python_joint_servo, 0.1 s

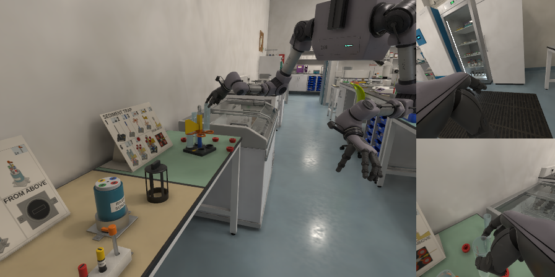R joints -7 32 104 -13 -79 125, 450 -545 1047, 58 -8 -81, -21 -98 -6, 21, tips 14 21 124, 22 69 125, 5 44 64, -12 42 57, -27 39 52. L joints -29 3 122 134 67 -82, 325 315 931, 44 12 -89, -16 -96 -22, 96, tips 15 12 123, 26 -105 124, 5 -106 125, -16 -106 122, -40 -102 103. Torso joints 629. Base. Camera 1110 779 1284, -43 -86 -29, -89 45 0
right.servo_j([-0.119, 0.553, 1.813, -0.223, -1.379, 2.182])
right.gripper.move(0.021)
right.move_thumb(0.014, 0.021, 0.124)
right.move_index(0.022, 0.069, 0.125)
right.move_middle(0.005, 0.044, 0.064)
right.move_ring(-0.012, 0.042, 0.057)
right.move_little(-0.027, 0.039, 0.052)
left.servo_j([-0.512, 0.060, 2.137, 2.339, 1.164, -1.439])
left.gripper.move(0.096)
left.move_thumb(0.015, 0.012, 0.123)
left.move_index(0.026, -0.105, 0.124)
left.move_middle(0.005, -0.106, 0.125)
left.move_ring(-0.016, -0.106, 0.122)
left.move_little(-0.040, -0.102, 0.103)
torso.move(0.629)
base.move(0.000, 0.000, 0.000)

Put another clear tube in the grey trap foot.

right.servo_j([0.002, 0.381, 1.866, -0.372, -1.541, 2.086])
right.gripper.move(0.006)
right.move_thumb(0.018, 0.038, 0.121)
right.move_index(0.021, 0.053, 0.121)
right.move_middle(0.005, 0.044, 0.063)
right.move_ring(-0.011, 0.042, 0.057)
left.servo_j([-0.513, 0.060, 2.137, 2.340, 1.163, -1.439])
